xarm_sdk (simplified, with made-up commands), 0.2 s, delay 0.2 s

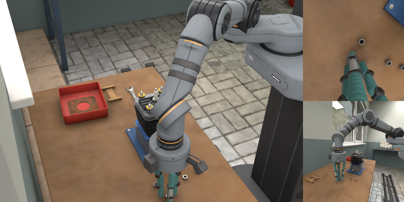R 563 234 16, -1 0 -100, -24 -97 1, 26. Base. Camera 863 844 852, -30 -74 -61, -92 38 0
arm.set_servo_cartesian([562.9, 233.6, 16.1, 179.6, 0.4, -13.8])
arm.set_gripper_position(174)
base.move(0.0, 0.0, 0.0)

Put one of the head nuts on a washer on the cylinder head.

arm.set_servo_cartesian([562.9, 233.4, 16.3, 179.7, 0.3, -13.9])
arm.set_gripper_position(2)
